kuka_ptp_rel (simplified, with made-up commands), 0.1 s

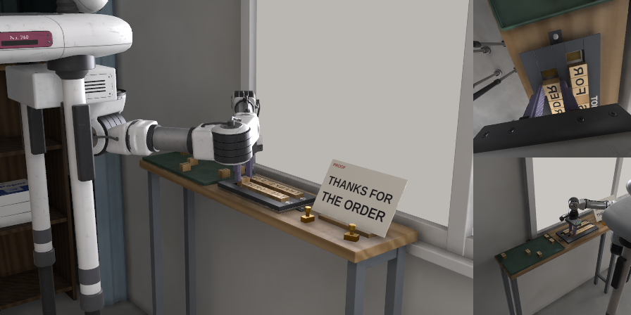R joints 64 90 -83 118 93 -96 -36, 667 -42 50, 0 0 -100, 100 0 0, 31. Torso joints 680. Base. Camera -407 -1441 564, 58 77 -25, 80 -60 0

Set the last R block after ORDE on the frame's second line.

PTP_REL {A1 0.14, A2 -0.35, A3 -0.43, A4 -0.04, A5 -0.51, A6 0.20, A7 -0.22}
GRIP(0.0)
